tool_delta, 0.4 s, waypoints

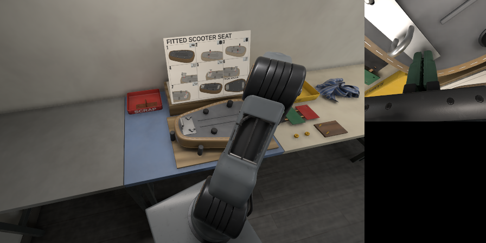R 324 534 556, 0 100 0, -97 0 25, 2. Base. Camera 647, 0 77 64, 100 0 0

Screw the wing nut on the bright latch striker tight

R501500500500500500536 B500500500
